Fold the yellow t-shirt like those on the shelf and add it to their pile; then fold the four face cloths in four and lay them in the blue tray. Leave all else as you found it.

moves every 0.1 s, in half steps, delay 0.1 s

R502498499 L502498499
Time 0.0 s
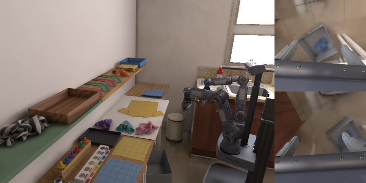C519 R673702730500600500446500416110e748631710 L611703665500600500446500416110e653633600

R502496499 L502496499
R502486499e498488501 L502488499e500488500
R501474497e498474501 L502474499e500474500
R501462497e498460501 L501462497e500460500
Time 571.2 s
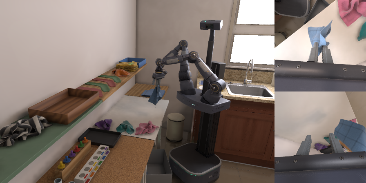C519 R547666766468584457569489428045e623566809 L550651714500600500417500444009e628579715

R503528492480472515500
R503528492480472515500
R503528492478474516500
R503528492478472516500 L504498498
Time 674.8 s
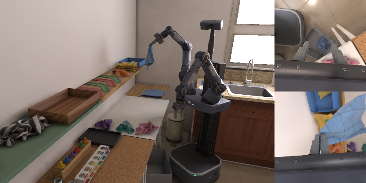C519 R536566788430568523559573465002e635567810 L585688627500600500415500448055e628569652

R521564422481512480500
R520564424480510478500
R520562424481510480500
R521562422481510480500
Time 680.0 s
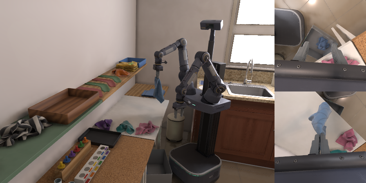C519 R551638745499600500548500412002e613555787 L585688627500600500415500448055e628569652

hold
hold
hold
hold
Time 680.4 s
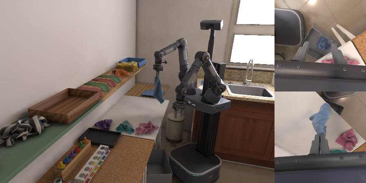C519 R551638745499600500548500412002e613555787 L585688627500600500415500448055e628569652

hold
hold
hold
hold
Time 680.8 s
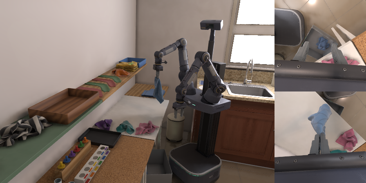C519 R551638745499600500548500412002e613555787 L585688627500600500415500448055e628569652

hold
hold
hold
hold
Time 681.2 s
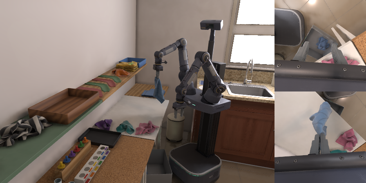C519 R551638745499600500548500412002e613555787 L585688627500600500415500448055e628569652

L494498533514502507500
L488496564526502515500
L484494581534502518500
L485494582534504518497
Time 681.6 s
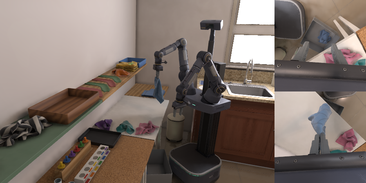C519 R551638745499600500548500412002e613555787 L583688637492599515414501449055e632568647

L485492582534504518500
L484492581534504518500
L484492581534504518500e513516455
L485492582536504517500e508522453
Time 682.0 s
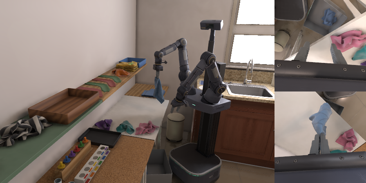C519 R551638745499600500548500412002e613556787 L580687654481591537412502452052e636570638

L485490582536504519500e506528447
L484490581536504519500
L486490580535504520500
L487490582534504518500
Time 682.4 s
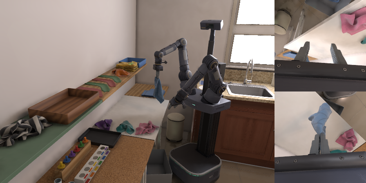C519 R551638745499600500548500412002e613555787 L576685670472576559411502455052e637576627

L487488582534504518500
L486488580536504517497
L486488580536502517500
L487488577534502518500e486592443
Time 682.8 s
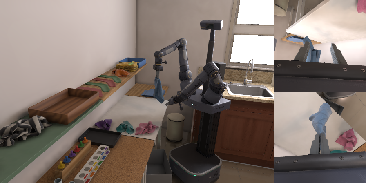C519 R551638745499600500548500412002e613555787 L573683689465553577409502458049e635590615

L489488576534504518500e485600450
L489488572532504519500e484606457
L493490544521502513500e491572473
L499494518509500505500e497532488
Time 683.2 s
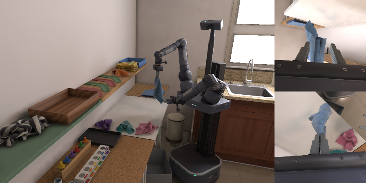C519 R551638745499600500548500412002e613556787 L570680701462534586408500460049e632609606

L501498502
hold
hold
hold
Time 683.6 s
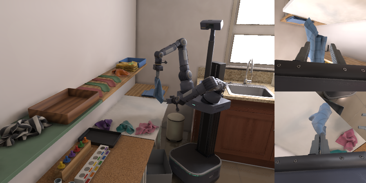C519 R551638745499600500548500412002e613555787 L570681700462534586409500460049e632609606

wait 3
R503500501500496500500
R503500501500478500500
R503498501500460500500
R502498499500448500500
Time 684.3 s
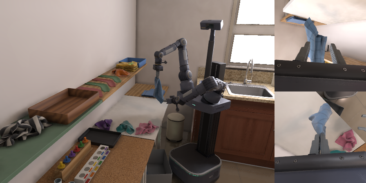C519 R551638745500600500560500420002e613555787 L570681700462534586409500460049e632609606

R502498499500446500500
R502500499500446500500
R503498501500446500500
R504498500500446500500
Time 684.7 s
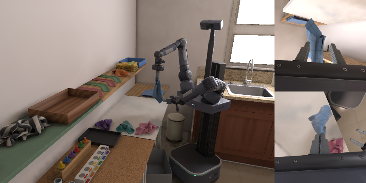C519 R551638745500600500586500449002e613555787 L570681700462534586409500460049e632609606

R503498501500446500500
R503500501500446500500
R502498499500450500500
R502498499500468500500
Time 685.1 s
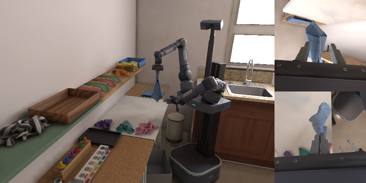C519 R551638745500600500598500479002e613555787 L570681700462534586409500460049e632609606

hold
R503500501500498500500
hold
hold
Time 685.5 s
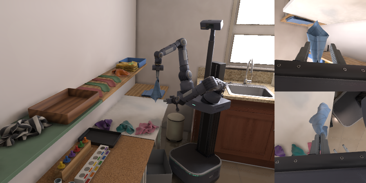C519 R551638745500600500599500489002e613555787 L570681700462534586409500460049e632609606

hold
hold
hold
hold
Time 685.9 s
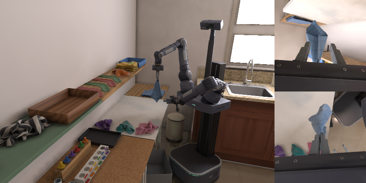C519 R551638745500600500599500489002e613555787 L570681700462534586409500460049e632609606

hold
hold
hold
hold
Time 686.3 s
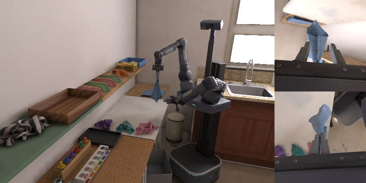C519 R551638745500600500599500489002e613555787 L570681700462534586409500460049e632609606

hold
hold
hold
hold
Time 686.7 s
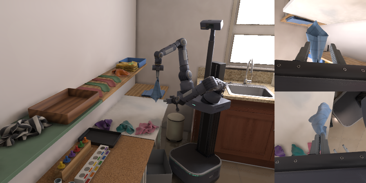C519 R551638745500600500599500489002e613555787 L570681700462534586409500460049e632609606

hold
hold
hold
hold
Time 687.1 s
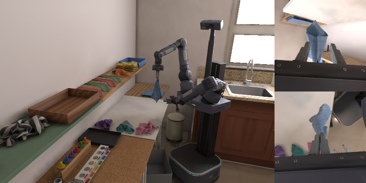C519 R551638745500600500599500489002e613555787 L570681700462534586409500460049e632609606

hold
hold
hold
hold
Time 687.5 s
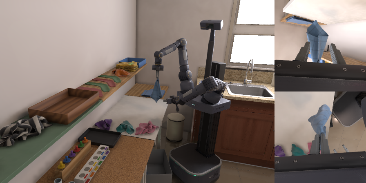C519 R551638745500600500599500489002e613555787 L570681700462534586409500460049e632609606

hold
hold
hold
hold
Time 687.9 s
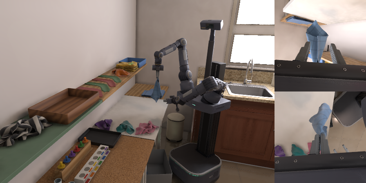C519 R551638745500600500599500489002e613555787 L570681700462534586409500460049e632609606

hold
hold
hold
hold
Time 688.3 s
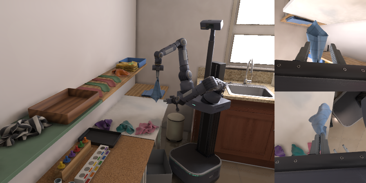C519 R551638745500600500599500489002e613555787 L570681700462534586409500460049e632609606

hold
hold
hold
L501500506500500500497
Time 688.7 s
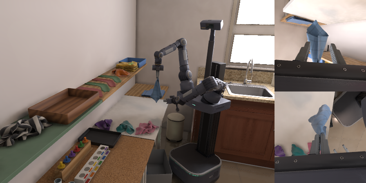C519 R551638745500600500599500489002e613555787 L570681701462534586409500459049e632609606

L493500529500496500500
L482500555500492500500
L477500569500490500500
L475500569500490500500e478602494
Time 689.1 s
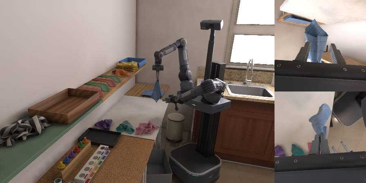C519 R551638745500600500599500489002e613555787 L567681710459535584410500456046e629618606

L475498569500490500491
L474498567501490502488e477622512
L475498569501490502500e472618527
L477498564500490500500
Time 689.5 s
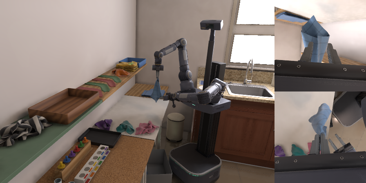C519 R551638745500600500599500489002e613556787 L561681726452534581414500449034e623642608

L486498543500492500500
hold
L502500499
hold
